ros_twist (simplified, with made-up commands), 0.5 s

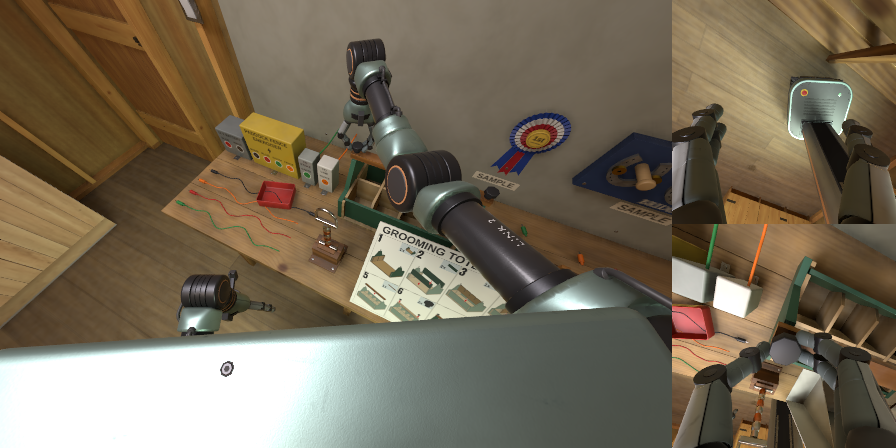R 674 -104 253, -1 0 -100, -9 -100 1, 26, tips 0 -22 144, 12 21 146, -12 21 146. L 251 254 29, 0 0 -100, 0 -100 0, 126, tips 0 75 145, 12 -74 147, -12 -74 147. Base. Camera 120 -5 741, 50 -3 -87, -6 -100 0

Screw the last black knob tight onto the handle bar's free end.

right_twist: {linear: {x: 0.003, y: 0.001, z: 0.045}, angular: {x: 0.00, y: 0.00, z: 0.00}}
right_gripper: {position: 0.036}
right_thumb: {thumb_x: 0.000, thumb_y: -0.046, thumb_z: 0.015}
right_index: {index_x: 0.000, index_y: 0.042, index_z: 0.011}
right_middle: {middle_x: 0.000, middle_y: 0.041, middle_z: 0.011}
left_twist: {linear: {x: 0.000, y: 0.000, z: 0.000}, angular: {x: 0.00, y: 0.00, z: 0.00}}
left_gripper: {position: 0.126}
left_thumb: {thumb_x: 0.000, thumb_y: 0.000, thumb_z: 0.000}
left_index: {index_x: 0.000, index_y: 0.000, index_z: 0.000}
left_middle: {middle_x: 0.000, middle_y: 0.000, middle_z: 0.000}
cmd_vel: {linear: {x: 0.000, y: 0.000}, angular: {z: 0.000}}
